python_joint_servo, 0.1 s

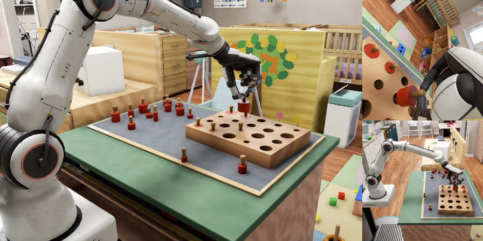R joints 1 27 84 -49 38 17, 800 -91 164, 4 -35 -94, 99 -12 9, 2, tips 24 49 154, 26 80 157, 9 64 89, -14 60 80, -31 59 72. Torso joints 446. Base. Camera -171 -627 494, 70 62 -35, 65 -76 -3
arm.servo_j([0.011, 0.469, 1.465, -0.850, 0.665, 0.296])
arm.gripper.move(0.002)
arm.move_thumb(0.024, 0.049, 0.154)
arm.move_index(0.026, 0.080, 0.157)
arm.move_middle(0.009, 0.064, 0.089)
arm.move_ring(-0.014, 0.060, 0.080)
arm.move_little(-0.031, 0.059, 0.072)
torso.move(0.446)
base.move(0.000, 0.000, 0.000)

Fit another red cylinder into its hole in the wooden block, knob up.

arm.servo_j([0.073, 0.417, 1.557, -0.880, 0.629, 0.352])
arm.gripper.move(0.000)
arm.move_thumb(0.025, 0.056, 0.151)
arm.move_index(0.027, 0.072, 0.153)
arm.move_middle(0.009, 0.063, 0.089)
